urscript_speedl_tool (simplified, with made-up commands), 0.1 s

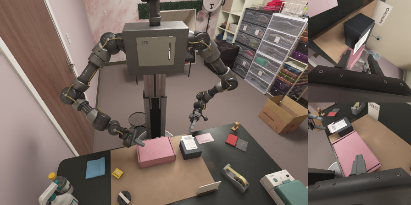R -87 787 524, 74 67 -11, -15 0 -99, 0. L 253 848 693, -44 35 -83, 7 -91 -42, 52. Base. Camera 1709, -1 65 76, 100 2 0

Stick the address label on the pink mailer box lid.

right: speedl(in_tool([0.000, 0.000, 0.000, 0.00, 0.00, 0.00]), a=5)
right: rq_move(254)
left: speedl(in_tool([0.001, -0.007, 0.007, 0.00, 0.00, 0.00]), a=5)
left: rq_move(135)
set_base([0.000, 0.000, 0.00])
